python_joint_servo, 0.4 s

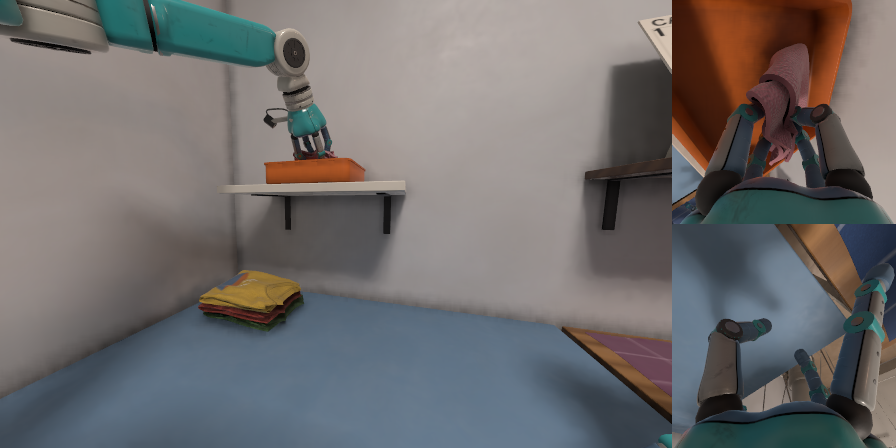R joints 58 64 -60 125 79 -89 -108, 370 -248 892, 1 1 -100, -100 2 -1, 41, tips 0 -27 123, 92 0 112, 0 27 123, -96 0 108. L joints 109 51 -86 65 90 -67 -98, 687 235 1192, 63 -4 -78, 58 68 44, 9, tips 0 10 122, 15 0 124, 0 -12 123, -12 0 122. Torso joints 437. Base. Head 17 6. Camera 165 27 1093, 95 29 -10, 30 -96 0
right.servo_j([1.015, 1.116, -1.051, 2.174, 1.381, -1.550, -1.890])
right.gripper.move(0.041)
right.move_thumb(0.000, -0.027, 0.123)
right.move_index(0.092, 0.000, 0.112)
right.move_middle(0.000, 0.027, 0.123)
right.move_ring(-0.096, 0.000, 0.108)
left.servo_j([1.901, 0.888, -1.496, 1.127, 1.568, -1.161, -1.709])
left.gripper.move(0.009)
left.move_thumb(0.000, 0.010, 0.122)
left.move_index(0.015, 0.000, 0.124)
left.move_middle(0.000, -0.012, 0.123)
left.move_ring(-0.012, 0.000, 0.122)
torso.move(0.437)
base.move(0.000, 0.000, 0.000)
head.move(0.300, 0.099)

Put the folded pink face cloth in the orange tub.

right.move_index(0.096, 0.000, 0.108)
left.servo_j([1.898, 0.891, -1.495, 1.137, 1.573, -1.170, -1.705])
left.gripper.move(0.000)
left.move_thumb(0.000, -0.012, 0.106)
left.move_index(-0.020, 0.000, 0.097)
left.move_middle(0.000, 0.020, 0.097)
left.move_ring(0.021, 0.000, 0.097)
head.move(0.299, 0.102)
